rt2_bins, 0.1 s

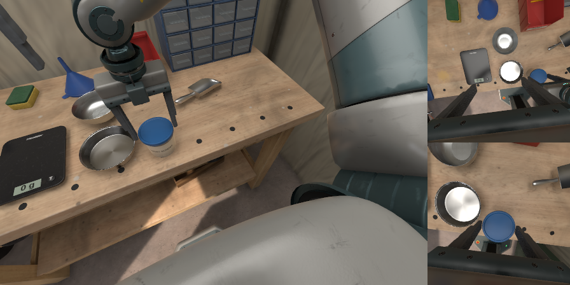R 452 -10 974, 0 -1 -100, 0 -100 1, 96. L 516 203 1162, 0 0 -100, 0 -100 0, 128. Camera 120 -29 1335, 51 -24 -83, -42 -91 0

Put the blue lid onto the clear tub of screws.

0 128 128 127 128 127 128 37 128 128 128 128 128 128 0
